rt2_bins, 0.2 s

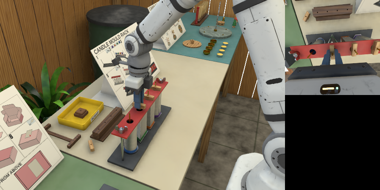R 531 -117 167, -1 0 -100, 11 -99 0, 14. Base. Camera 150 509 686, 42 -72 -55, -86 -51 1

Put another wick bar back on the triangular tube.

0 128 128 122 128 128 128 255 128 128 128
